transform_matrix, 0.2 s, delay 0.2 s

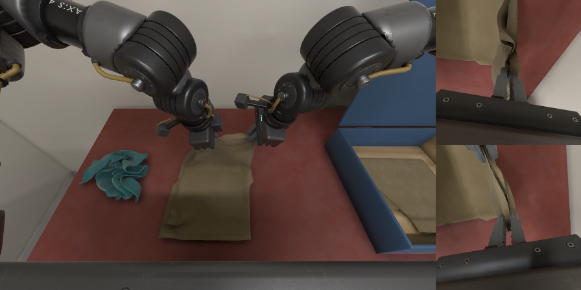R 445 -97 209, 31 25 -92, 95 -1 32, 10. L 439 13 205, 31 -24 -92, 95 1 32, 7. Base. Head 0 52. Camera 126 1 577, 62 0 -79, 0 -100 0
right matrix: -0.073 0.947 0.314 0.445 0.969 -0.006 0.245 -0.097 0.234 0.322 -0.917 0.209; gripper: 0.010
left matrix: 0.065 0.948 0.311 0.439 0.970 0.013 -0.242 0.013 -0.234 0.317 -0.919 0.205; gripper: 0.007
base: 0.000 0.000 0.000
head: -0.002 0.907

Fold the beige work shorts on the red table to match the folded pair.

right matrix: -0.080 0.938 0.337 0.426 0.969 -0.006 0.245 -0.098 0.232 0.347 -0.909 0.218; gripper: 0.005
left matrix: 0.071 0.940 0.334 0.418 0.972 0.010 -0.234 0.012 -0.224 0.342 -0.913 0.214; gripper: 0.004
